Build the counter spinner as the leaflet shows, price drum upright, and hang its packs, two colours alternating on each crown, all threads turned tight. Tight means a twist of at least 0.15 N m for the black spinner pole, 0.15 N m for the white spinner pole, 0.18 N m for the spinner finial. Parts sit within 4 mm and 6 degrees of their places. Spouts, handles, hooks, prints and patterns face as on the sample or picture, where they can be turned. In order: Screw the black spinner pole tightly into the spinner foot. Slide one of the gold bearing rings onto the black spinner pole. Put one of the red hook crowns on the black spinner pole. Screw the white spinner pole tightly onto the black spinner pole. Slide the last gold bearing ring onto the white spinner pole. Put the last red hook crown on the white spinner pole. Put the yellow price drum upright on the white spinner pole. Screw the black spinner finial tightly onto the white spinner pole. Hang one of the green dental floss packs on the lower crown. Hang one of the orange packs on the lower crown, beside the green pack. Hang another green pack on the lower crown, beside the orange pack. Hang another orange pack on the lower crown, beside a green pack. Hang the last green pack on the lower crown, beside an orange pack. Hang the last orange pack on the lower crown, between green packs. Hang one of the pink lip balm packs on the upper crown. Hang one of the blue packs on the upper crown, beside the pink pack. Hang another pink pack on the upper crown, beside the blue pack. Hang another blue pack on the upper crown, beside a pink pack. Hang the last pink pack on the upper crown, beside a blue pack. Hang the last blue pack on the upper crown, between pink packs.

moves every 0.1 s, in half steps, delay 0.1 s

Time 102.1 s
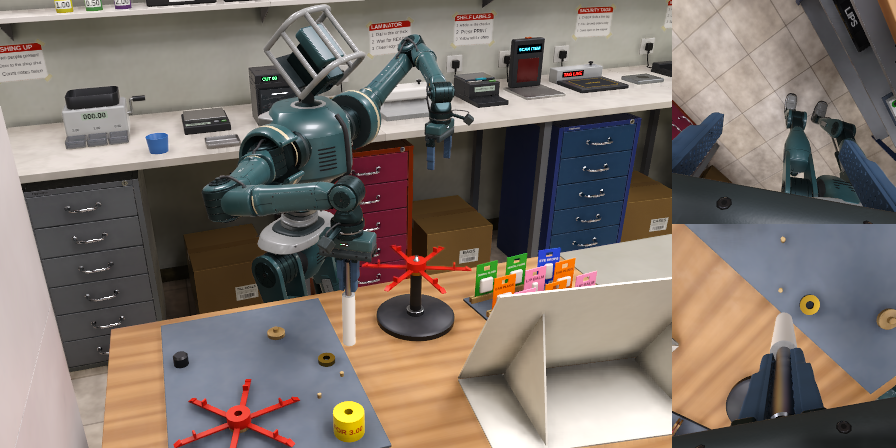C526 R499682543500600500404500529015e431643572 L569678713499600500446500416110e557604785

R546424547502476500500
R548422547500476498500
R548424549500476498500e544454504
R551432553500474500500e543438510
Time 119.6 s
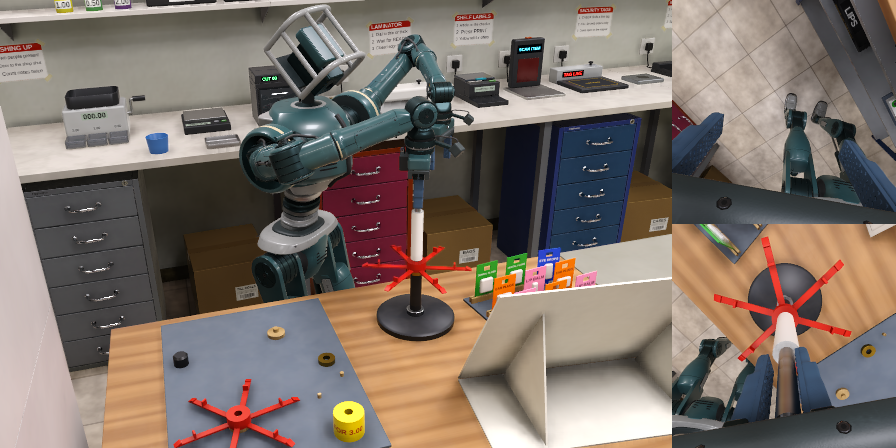C526 R539657589500600500484500401023e468625577 L569678713499600500446500416110e557604785

hold
hold
hold
hold
R500500502500524500500e498492502
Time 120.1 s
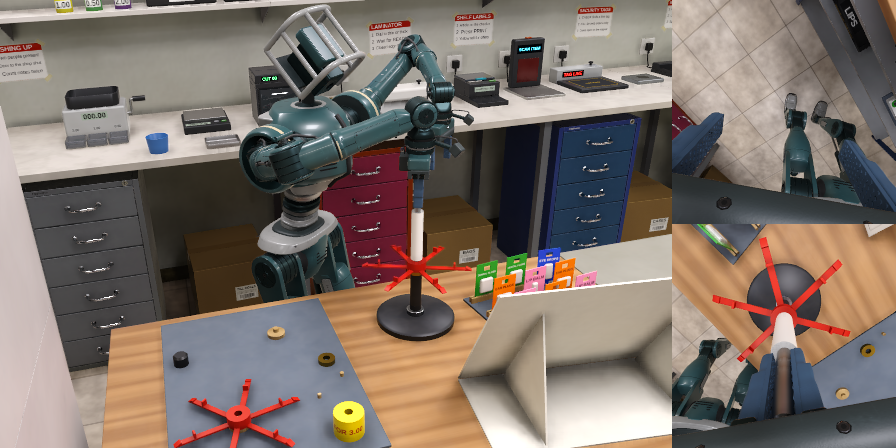C526 R539657589500600500484500401015e468625577 L569678713499600500446500416110e557604785

R500500502500566500500
R500500502500598500500
R500500502500612500500
R499500504500614500500e495484503
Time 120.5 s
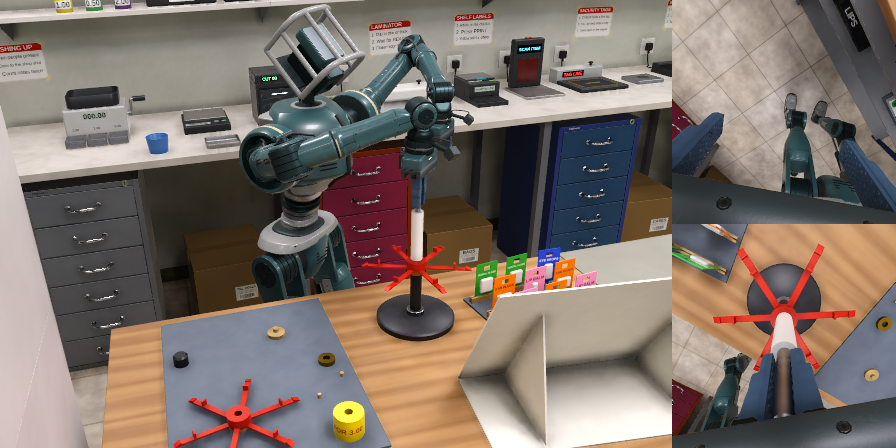C526 R539657588500600500445500416015e467623577 L569678712499600500446500416110e557604785

R501500504500614502500
R501500504500612502500
R501500504500616502500
R501500504500616502500e497484506
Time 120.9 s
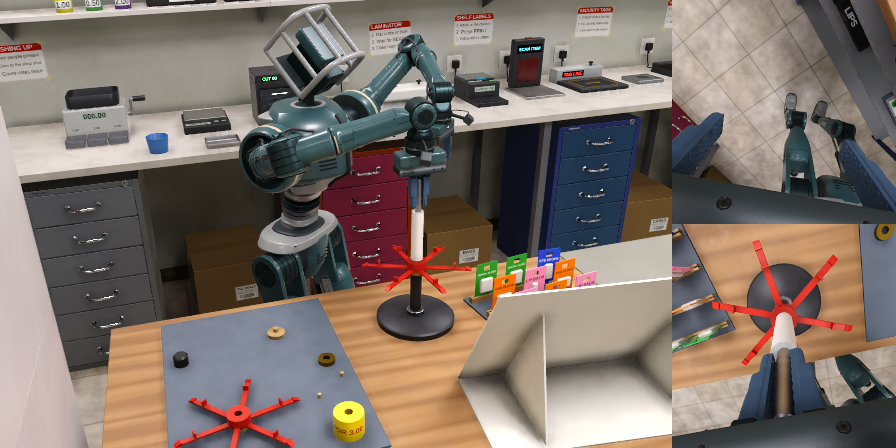C526 R539657588500600500401501484015e466621578 L569678712499600500446500416110e557604785

R501500504500614502500
R501498504500614502500
R501498504500614502500
R503498505500614502500e501480510
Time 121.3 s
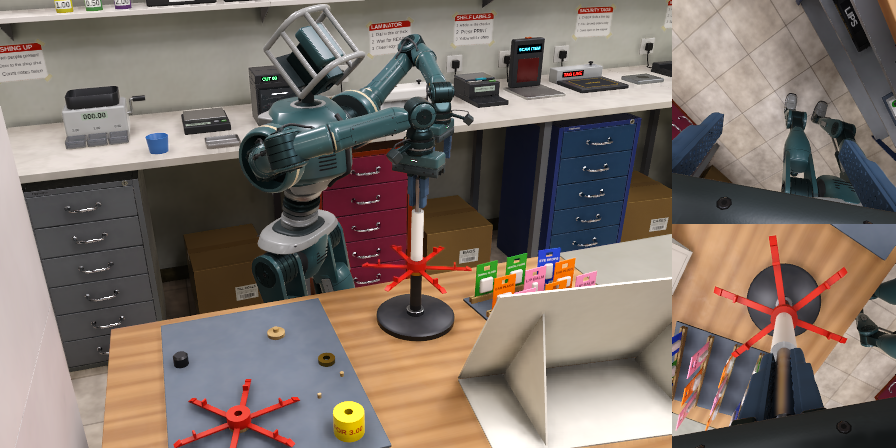C526 R538657588501600500422501562015e465618578 L569678712499600500446500416110e557604785

R503498505500614502500
R503498505500616502500
R503498505502616502500
R504498503502614502500
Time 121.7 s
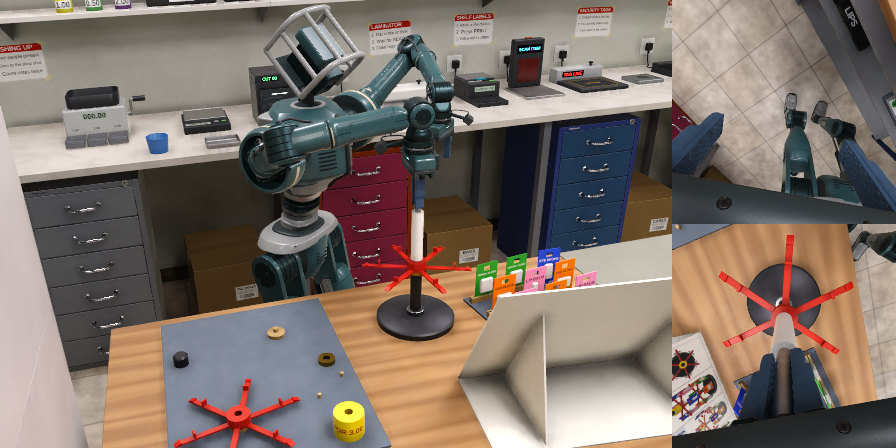C526 R538657589501600500494501600015e464615580 L569678713499600500446500416110e557604785

R504498503502614502500e503480510
R504498503502616502500
R504498503502616502500
R504498503502614502500
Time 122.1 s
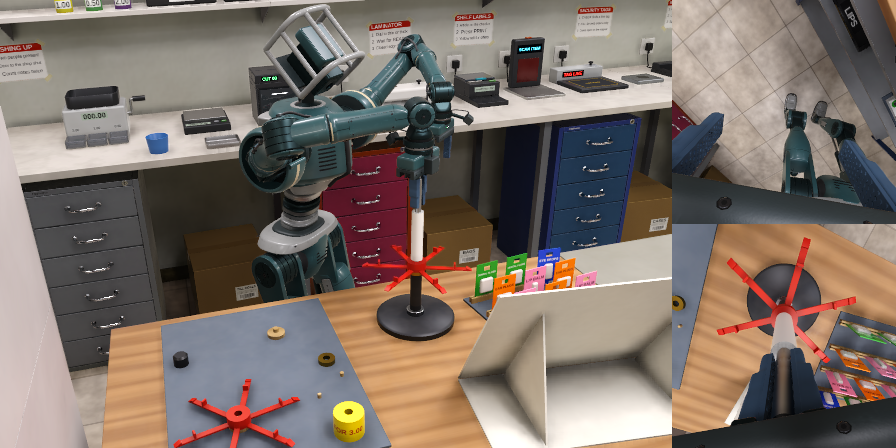C526 R538657589501600499570500571015e464612581 L569678713499600500446500416110e557604785

R504498503502614500500e500478514
R502496502502616500500
R502496502502616500500
R502496500502614500500
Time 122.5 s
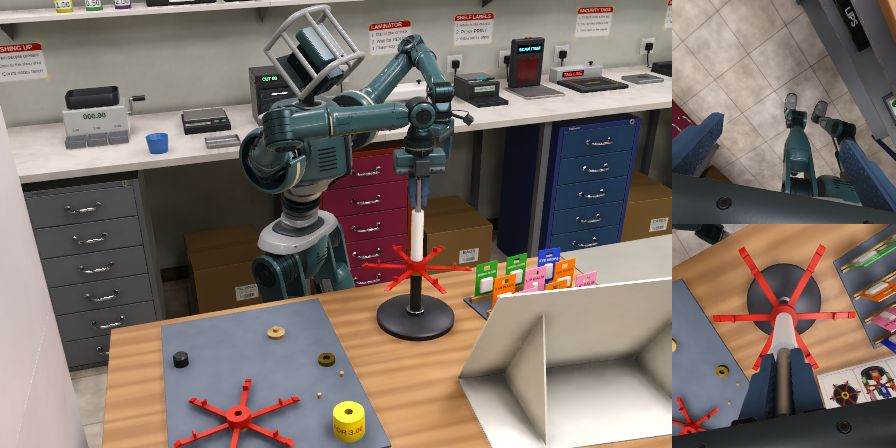C526 R539657589500600499600500496015e464608584 L569678713499600500446500416110e557604785

R502496502502612500500
R502496502502612498500e498476516
R502496502502612498500
R502496502502586498500
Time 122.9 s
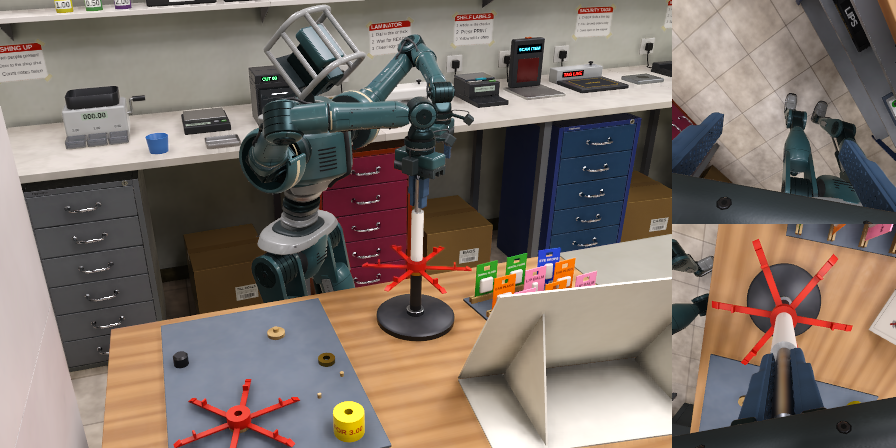C526 R539657589500600499564500423015e464604586 L569678712499600500446500416110e557604785

R502496502502542498500
hold
hold
R500496502500500498510
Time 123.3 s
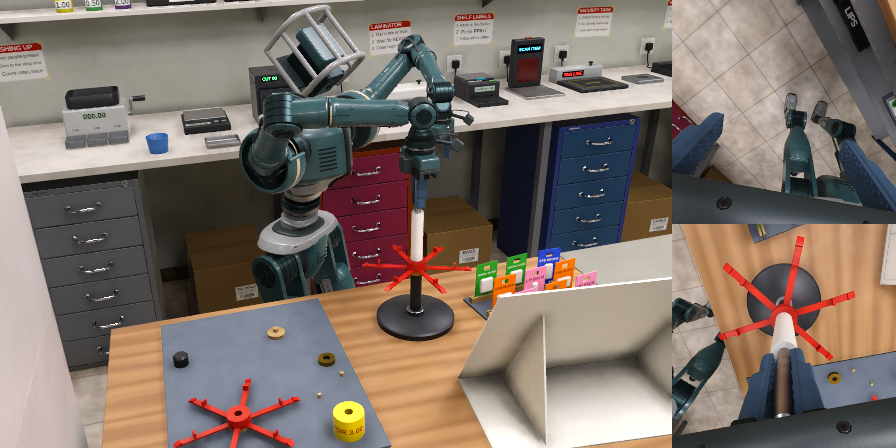C526 R539657589499600499530500405015e464602588 L569678712499600500446500416110e557604785

R500496502502500498508
hold
hold
R500502498500492500500
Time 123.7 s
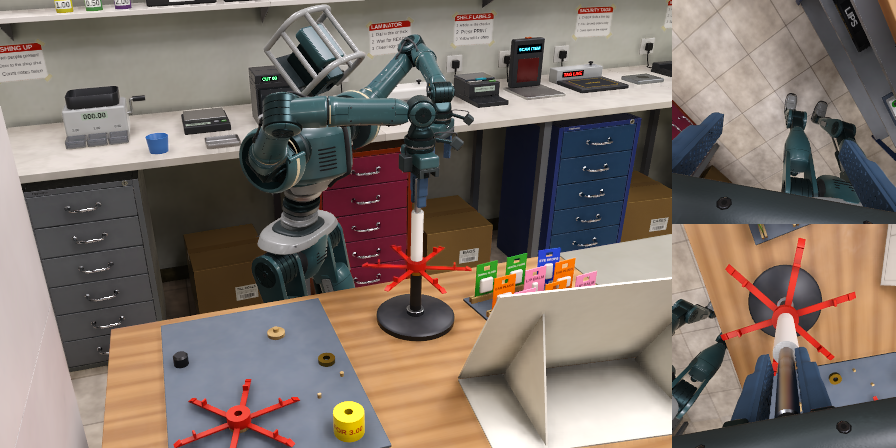C526 R539657589500600500530500404023e463602588 L569678713499600500446500416110e557604785

R500500500500454500500
R500500500500414500500
R500502500500394500500
R500502500500388500500
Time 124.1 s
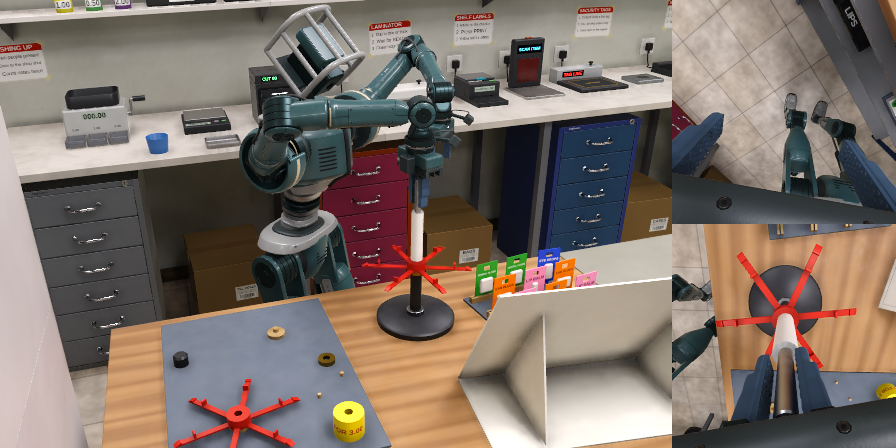C526 R539657589500600500558500419023e463604586 L569678713499600500446500416110e557604785

R500500500500388500500e501516490
R500500500500386500500
R500500500500386500500
R500502500500386500500
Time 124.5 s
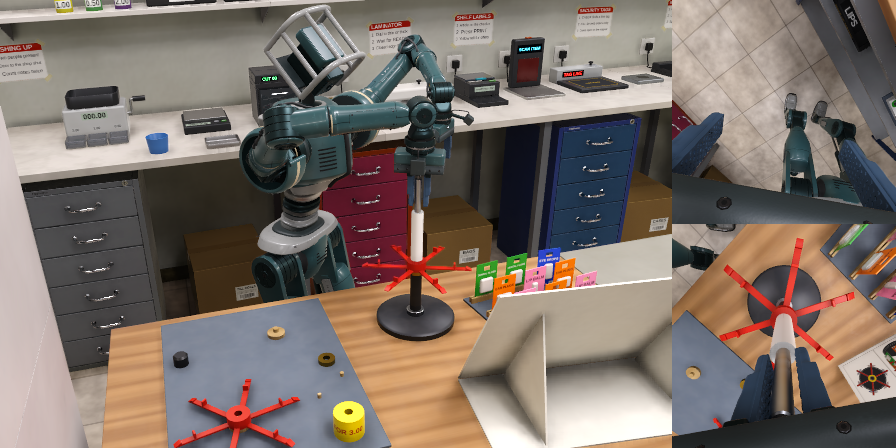C526 R539657589500600500599500488023e464608584 L569678713499600500446500416110e557604785

R500500500502388500500e501516490
R500500500502388500500
R500500500500388498500
R500500500500386498500e501512494
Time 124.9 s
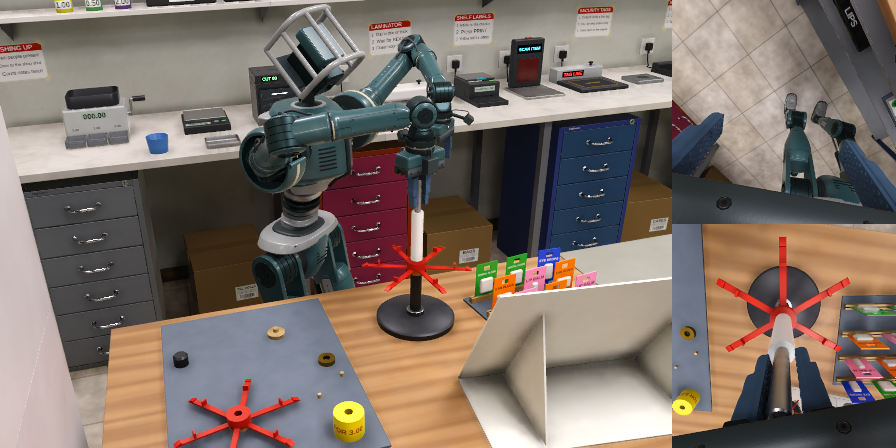C526 R539657589500600500575500566023e465612581 L569678713499600500446500416110e557604785

R500500500500388500500
R500500500500388500500
R500500500502386500500
R500500500502386500500
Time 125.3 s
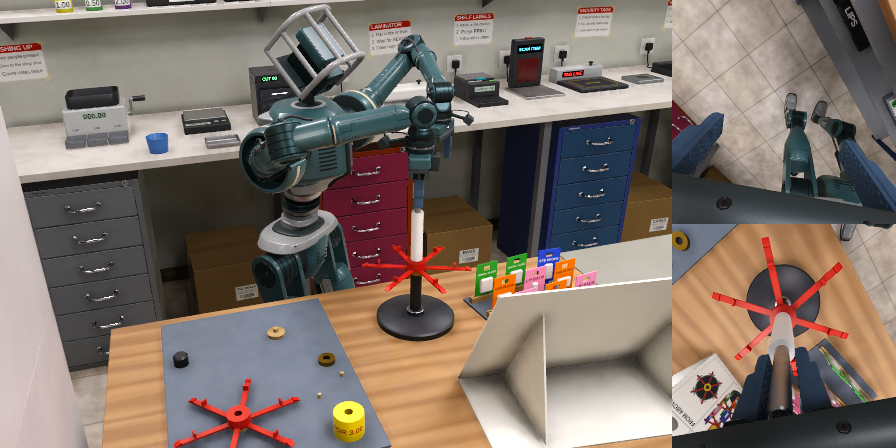C526 R539657589500600500502500600023e465615580 L569678713499600500446500416110e557604785

R500500500500386500500e503510496
R500500500500388498500
R500500500500386500500
R500502500500388500500
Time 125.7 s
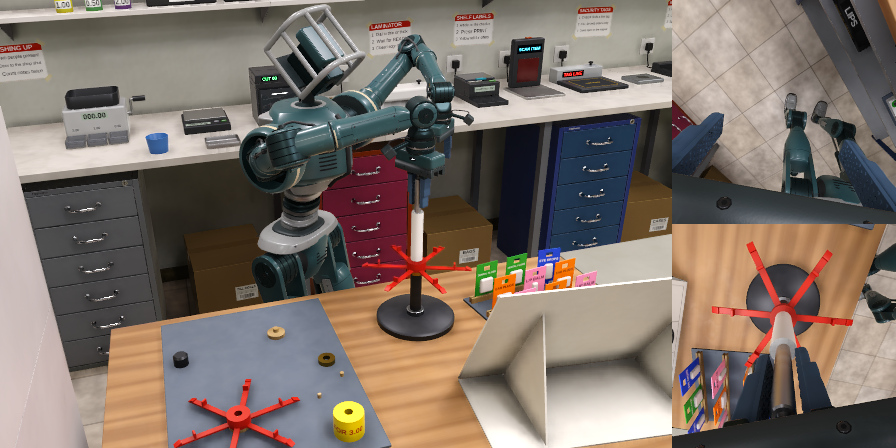C526 R539657589500600500427500568023e466618579 L569678713499600500446500416110e557604785

R500500500502386500500e502506498
R498500500502386500500
R500500502500388500500
R500502500500386500500
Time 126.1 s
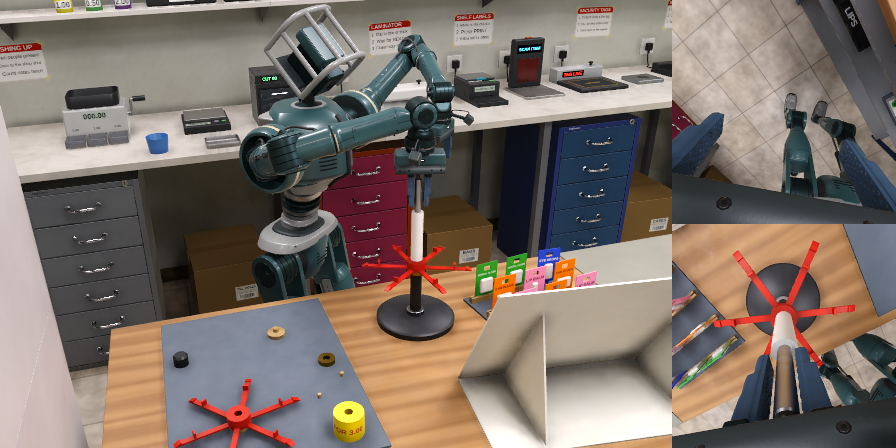C526 R539657589500600500400500492023e466620578 L569678713499600500446500416110e557604785

R502500500502386500500
R500500500502388500500e502508498
R500500500500388500500
R500498500500398498500
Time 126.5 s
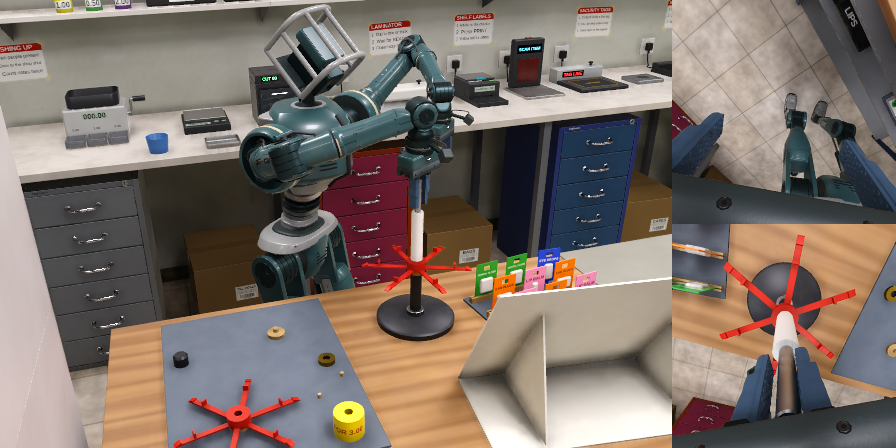C526 R539657589500600500439500421023e467623577 L569678713499600500446500416110e557604785

R500500500500436500500
R500502500500476500500
hold
R500500500500500500478
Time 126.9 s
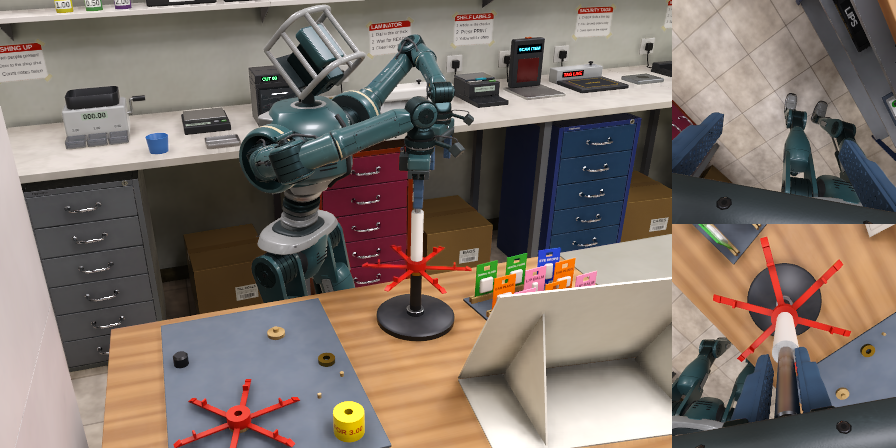C526 R539657589500600500485500401023e468625577 L569678713499600500446500416110e557604785

hold
hold
hold
R499500504500508500500
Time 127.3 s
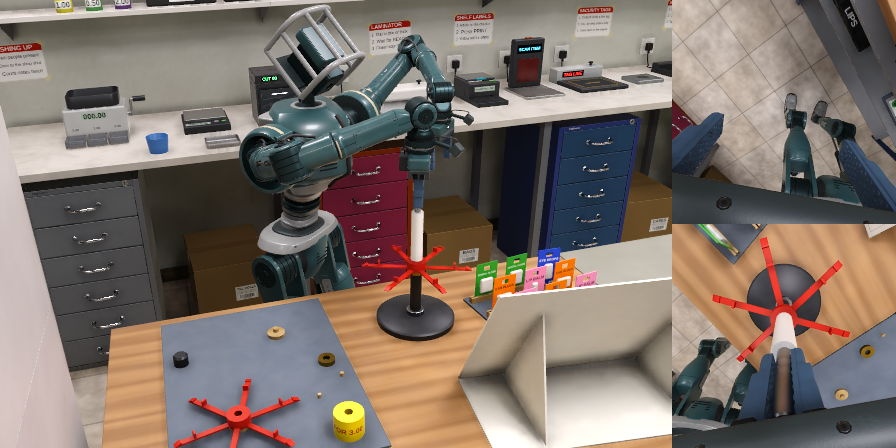C526 R539657589500600500485500401015e468625577 L569678712499600500446500416110e557604785

R500500502500544500500
R500500502500586500500e498490502
R499500504500608500500
R499500504500612500500
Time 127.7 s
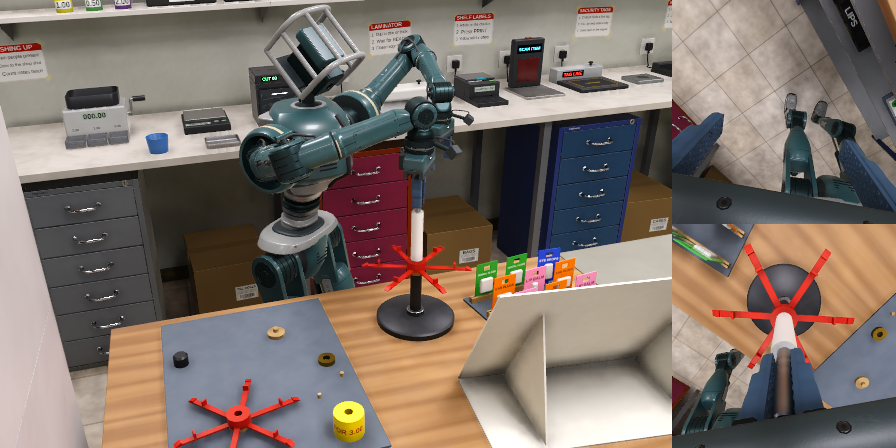C526 R539657589500600500455500411015e467624577 L569678712499600500446500416110e557604785

R501500504500614500500e497484506
R501500504500614502500
R501498504500614502500
R501498504500614502500
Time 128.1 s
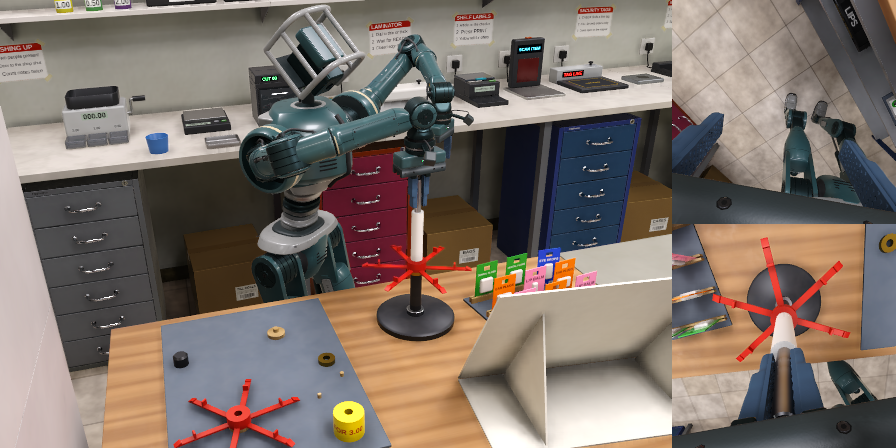C526 R539657588500600500404500473015e466621578 L569678712499600500446500416110e557604785

R501498504500614502500
R501498504500614502500e499482506
R501498504500614502500
R503498505500612502500
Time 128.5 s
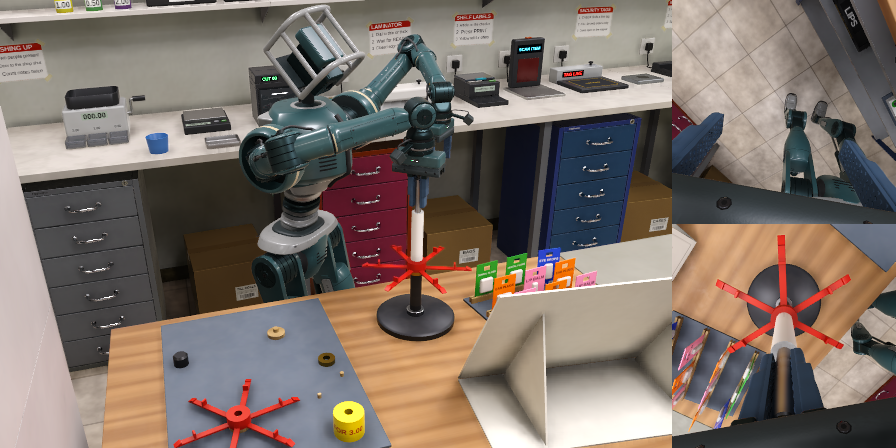C526 R538657588501600500416501554015e465619578 L569678712499600500446500416110e557604785

R503498505500614502500e501484508
R503498505500616502500
R503498505500614502500
R504498503502614502500e501480510
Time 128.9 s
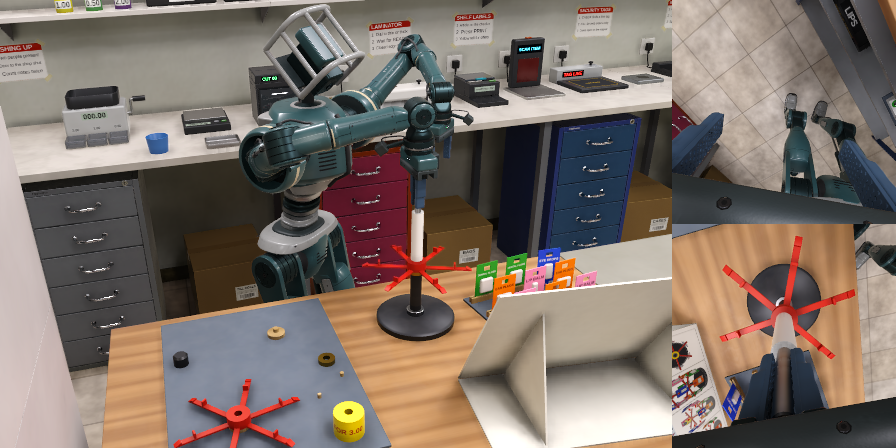C526 R538657589501600500483501599015e464616579 L569678713499600500446500416110e557604785

R504498503502614502500
R504498503502614502500
R504498503502616502500
R504498503502614502500
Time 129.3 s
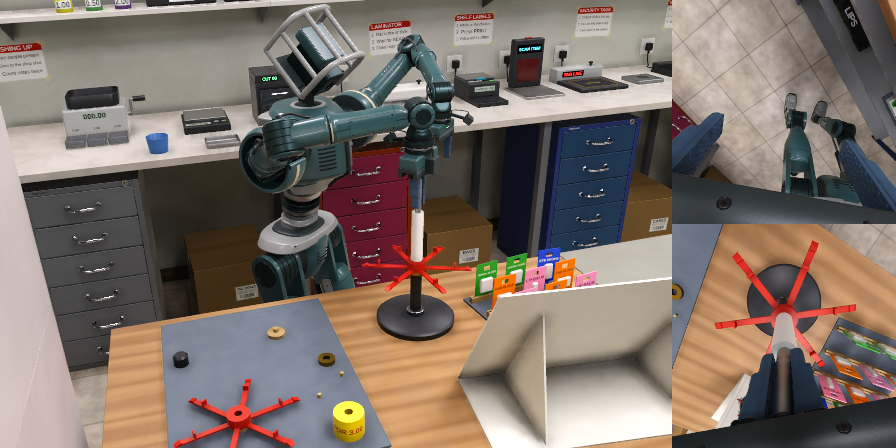C526 R538657589501600499562500579015e464613581 L569678713499600500446500416110e557604785

R504496503502614500500e500478512
R502496502502614500500
R502496502502616500500
R502496500502616500500
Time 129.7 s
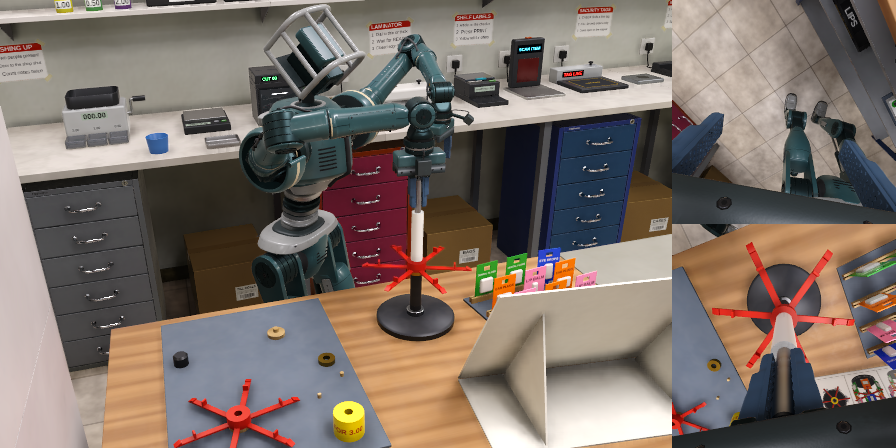C526 R539657589500600499600500507015e464609583 L569678713499600500446500416110e557604785

R502496500502614500500e500478514
R502496502502612500500
R502496502500612500500
R500496502500602498500
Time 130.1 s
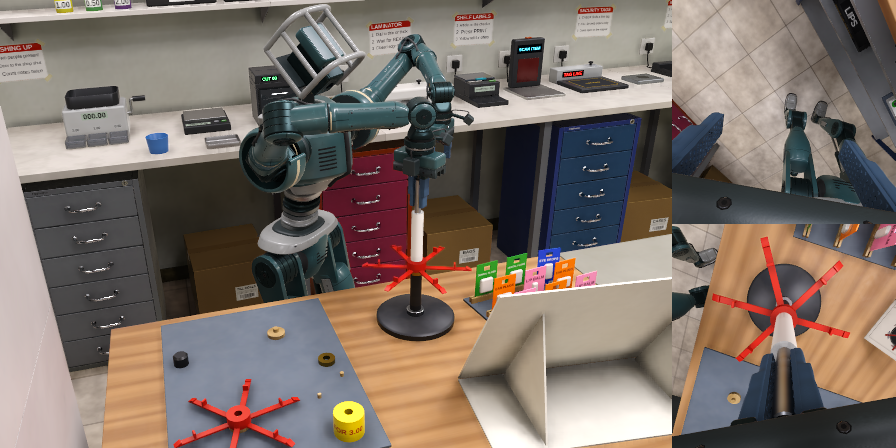C526 R539657589500600499572500430015e464605586 L569678713499600500446500416110e557604785

R500496502502564498500
hold
hold
hold
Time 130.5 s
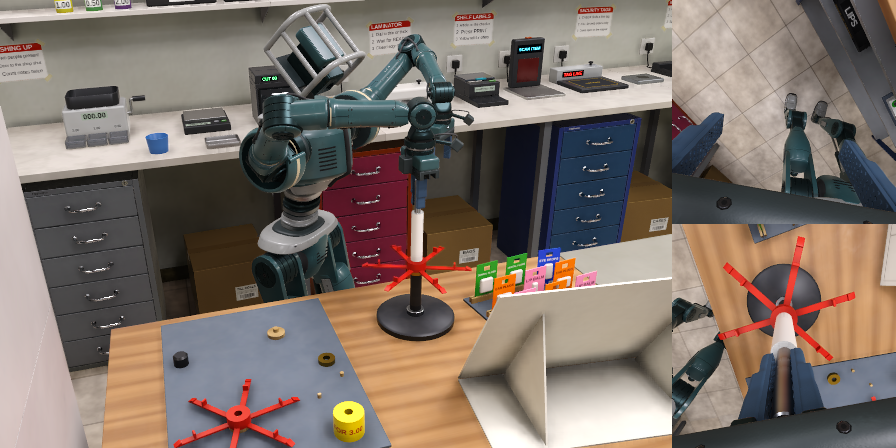C526 R539657589500600499530500405015e463602587 L569678712499600500446500416110e557604785

R502496502502500498510
R502496502502500500508
R498498500500500500500
hold
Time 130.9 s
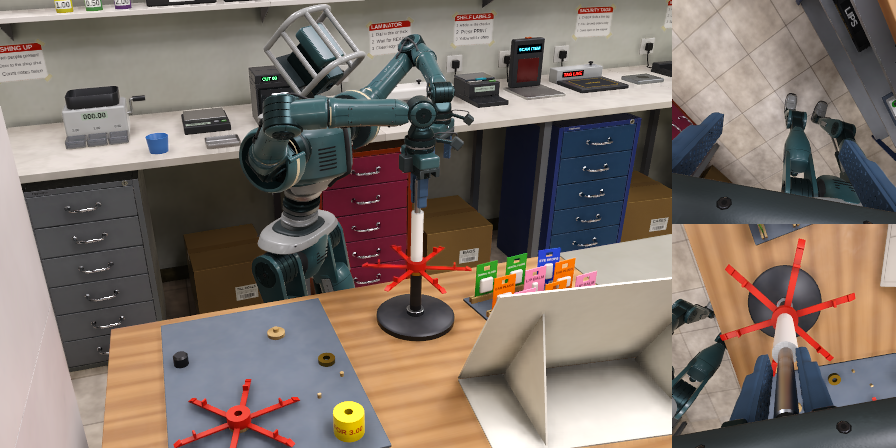C526 R539656589500600500530500405025e464602587 L569678713499600500446500416110e557604785

R498502498500476500500
R500502500502432500500
R500502500502400500500e501516490
R500500500500388500500
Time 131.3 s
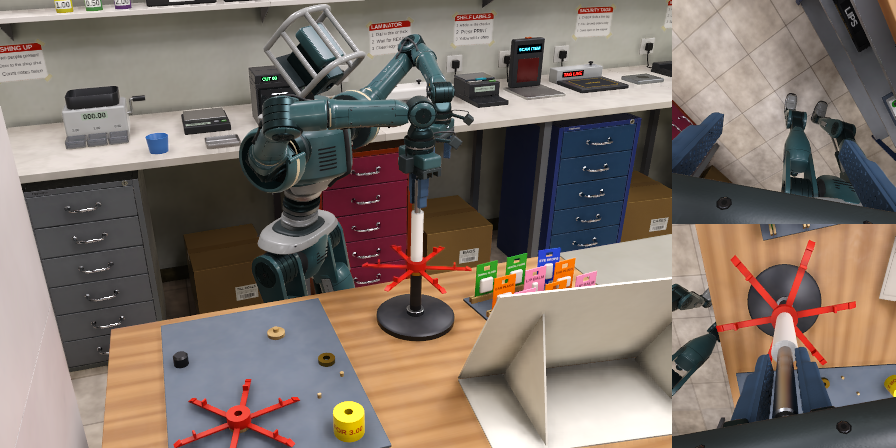C526 R539657589500600500551500414023e463604586 L569678713499600500446500416110e557604785

R500500500500388500500
R500500500500388500500
R500502500500386500500
R500500500500388498500
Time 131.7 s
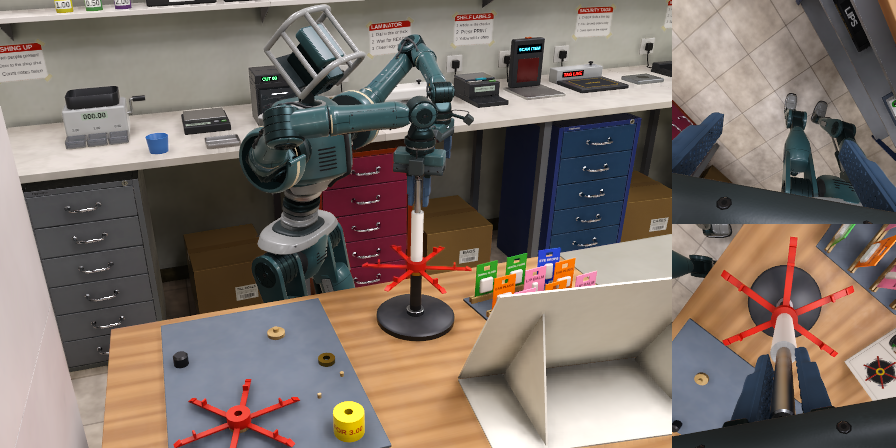C526 R539657589500600500598500479023e464608584 L569678713499600500446500416110e557604785

R500500500502386500500e501514492
R500500500500388500500
R502500502500388500500
R500502500500386500500
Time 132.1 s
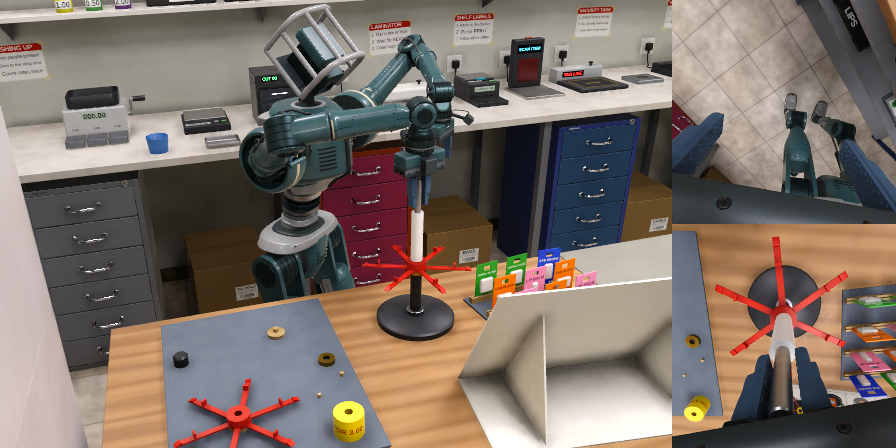C526 R539657589500600500581500558023e464611582 L569678713499600500446500416110e557604785

R500500500502386500500e501512494
R500500500502388500500
R500500500500388498500
R500500500500386498500
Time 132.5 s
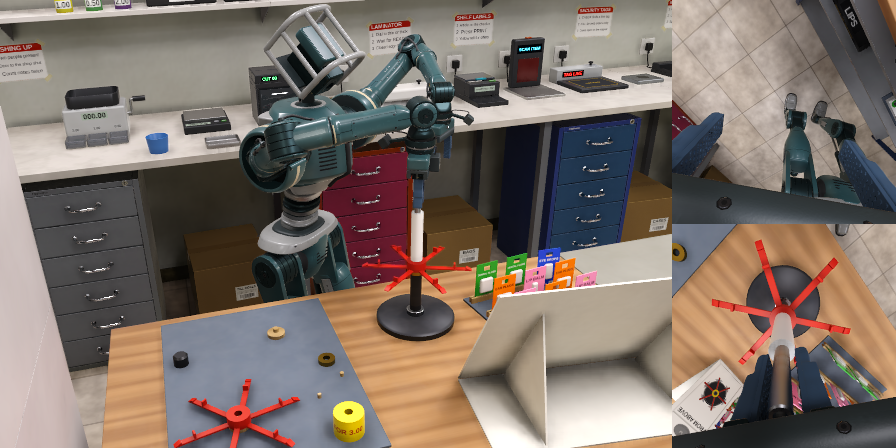C526 R539657589500600500511500599023e465614580 L569678713499600500446500416110e557604785

R500500500500386500500
R500500500500388500500e505512497
R500500500502388500500
R500500500502386500500
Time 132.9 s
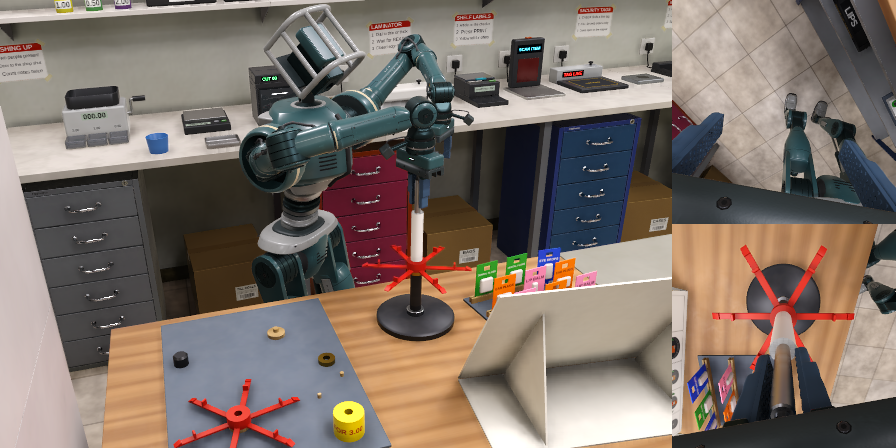C526 R539657589500600500434500575023e466618579 L569678713499600500446500416110e557604785

R500502500500386500500e503510496
R500502500500386500500
R500498500500388500500
R500500500502388500500e502508498
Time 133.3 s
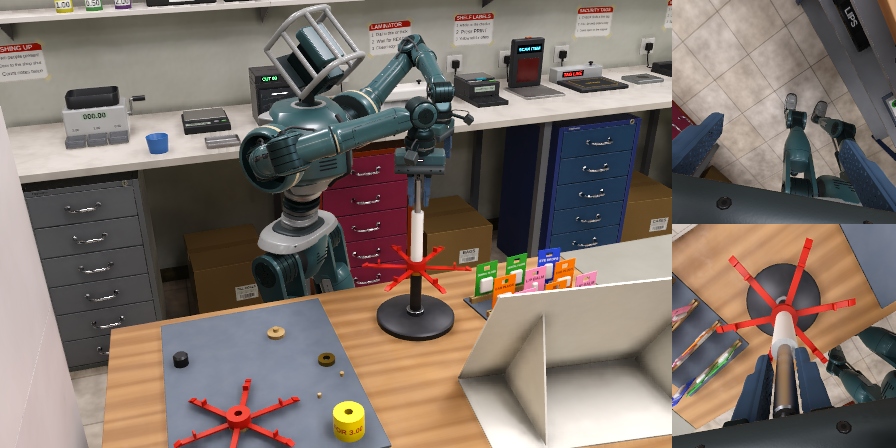C526 R539657589500600500400500501023e467621578 L569678713499600500446500416110e557604785

R500500500502386500500
R500500500500386500500
R500500500500388500500
R500500500500388500500
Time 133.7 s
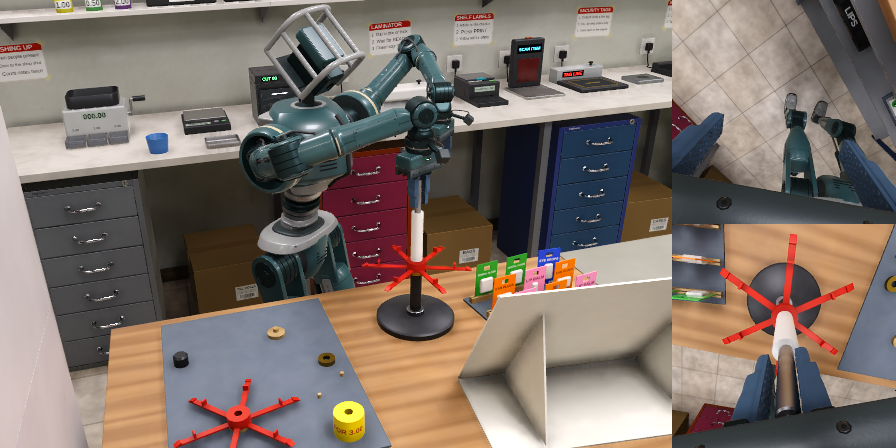C526 R539657589500600500433500426023e467623577 L569678713499600500446500416110e557604785

R500500500500414500500e500506498
R500500500502456500500
R500500500
R500500500500500500500
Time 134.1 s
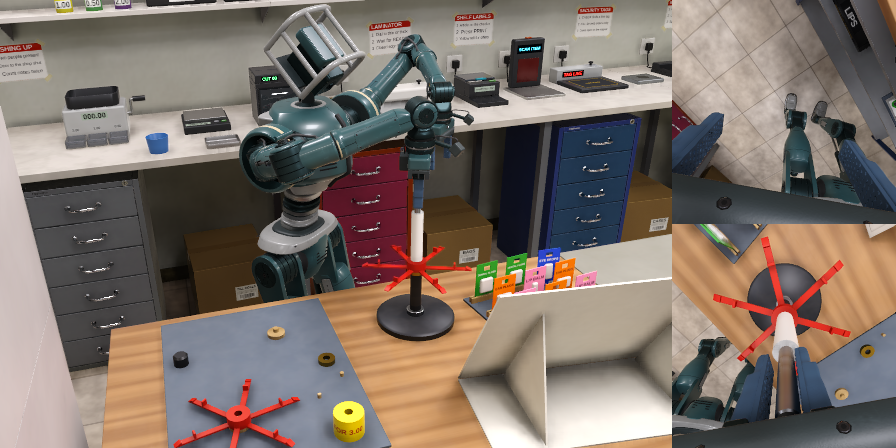C526 R539657589500600500486500401023e468625577 L569678713499600500446500416110e557604785

R500500500500500500478
hold
hold
hold
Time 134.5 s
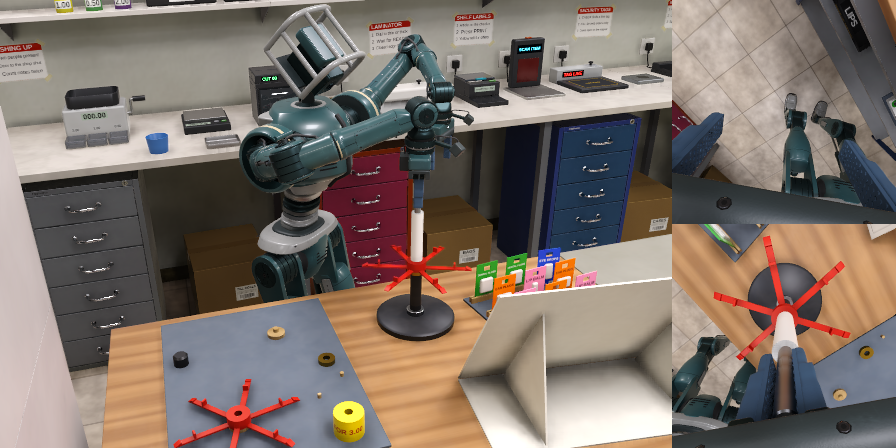C526 R539657589500600500487500401017e468625577 L569678713499600500446500416110e557604785

hold
hold
R500500502500518500500
R500500502500548500500
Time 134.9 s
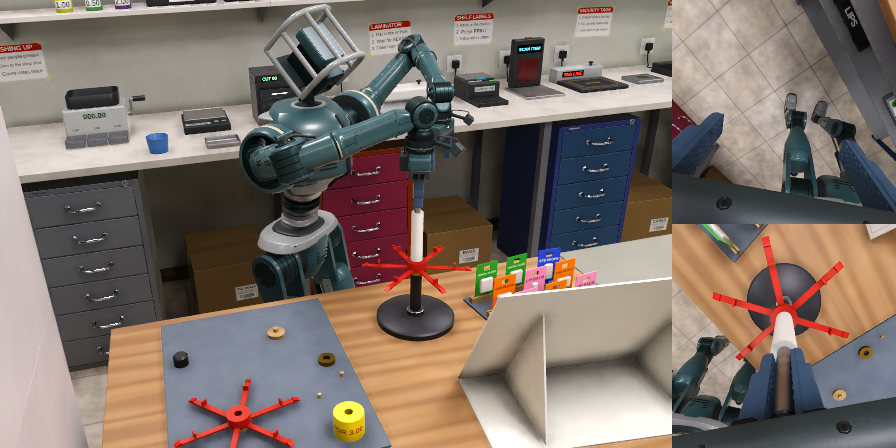C526 R539657589500600500486500401015e468625577 L569678713499600500446500416110e557604785

R500500502500576500500
R500500502500594500500e495486503
R499500504498602500500
R501500504498604500500
